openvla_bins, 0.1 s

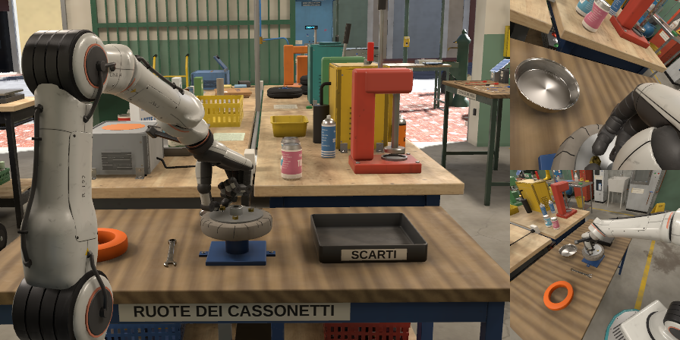R -80 96 1439, 4 97 26, 64 -22 74, 3, tips 24 49 155, 25 85 157, 9 62 105, -14 57 94, -30 55 85. Base. Camera 523, -2 -97 -22

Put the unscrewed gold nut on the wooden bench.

128 127 128 128 148 133 5 128 128 128 128 128 128 128 128 128 128 128 128 128 128 128 128 128 128
